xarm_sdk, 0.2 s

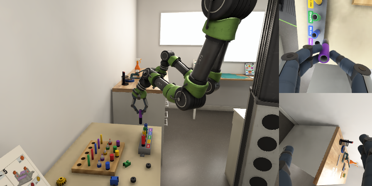R 569 -375 320, 80 -25 -54, 52 -16 84, 126, tips 0 -75 146, 12 74 147, -12 74 147. L 508 -59 174, -5 -1 -100, 95 30 -5, 12, tips 0 15 145, 12 -15 147, -12 -14 146. Base. Camera 73 888 594, 40 -87 -28, -91 -42 0
right.set_servo_cartesian([569.0, -374.6, 319.9, 123.0, -0.1, 72.7])
right.set_gripper_position(850)
right.move_thumb(0.0, -74.9, 145.6)
right.move_index(11.5, 73.7, 146.7)
right.move_middle(-11.5, 73.7, 146.7)
left.set_servo_cartesian([507.5, -59.2, 174.4, -176.9, -0.4, 107.7])
left.set_gripper_position(82)
left.move_thumb(0.0, 15.2, 145.1)
left.move_index(11.5, -14.5, 146.6)
left.move_middle(-11.5, -13.5, 146.3)
base.move(0.0, 0.0, 0.0)

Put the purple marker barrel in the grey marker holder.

right.set_servo_cartesian([569.0, -374.7, 319.9, 123.0, -0.1, 72.7])
right.move_index(11.5, 73.6, 146.8)
right.move_middle(-11.5, 73.6, 146.8)
left.set_servo_cartesian([486.3, -97.5, 144.7, -176.7, -0.2, 107.7])
left.set_gripper_position(0)
left.move_thumb(0.0, 12.9, 144.4)
left.move_index(11.5, -13.0, 145.7)
left.move_middle(-11.5, -11.4, 145.7)
